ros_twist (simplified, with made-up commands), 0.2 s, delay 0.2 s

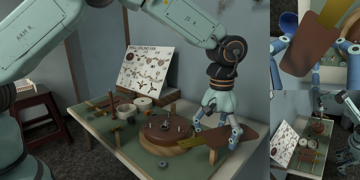R 399 -417 875, -1 0 -100, 58 82 0, 78, tips 0 -59 146, 33 22 146, -36 24 146. Base. Camera -80 -509 1198, 72 60 -35, 62 -78 -8

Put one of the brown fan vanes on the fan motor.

twist: {linear: {x: 0.000, y: -0.001, z: -0.010}, angular: {x: -0.06, y: 0.04, z: -1.40}}
gripper: {position: 0.064}
thumb: {thumb_x: 0.000, thumb_y: 0.000, thumb_z: 0.000}
index: {index_x: 0.000, index_y: 0.000, index_z: 0.000}
middle: {middle_x: 0.000, middle_y: 0.000, middle_z: 0.000}
cmd_vel: {linear: {x: 0.000, y: 0.000}, angular: {z: 0.00}}
